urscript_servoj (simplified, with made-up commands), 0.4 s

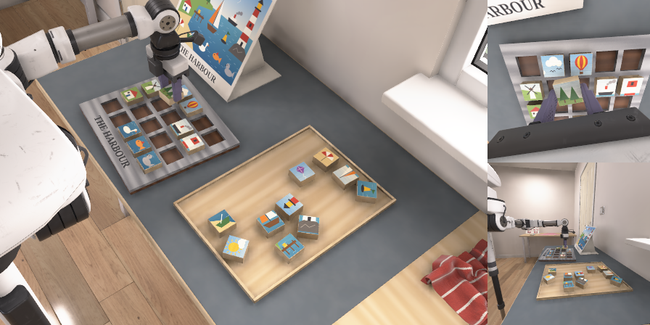R joints -80 87 88 99 92 92 -15, 689 267 81, 0 -1 -100, -7 -100 1, 44. Torso joints 587. Base. Camera 100 -552 982, 47 44 -76, 71 -71 3
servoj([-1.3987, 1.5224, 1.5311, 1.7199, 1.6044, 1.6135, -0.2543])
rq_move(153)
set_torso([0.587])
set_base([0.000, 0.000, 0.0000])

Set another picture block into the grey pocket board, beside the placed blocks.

servoj([-1.4443, 1.4865, 1.5607, 1.6796, 1.6466, 1.5897, -0.0113])
rq_move(176)
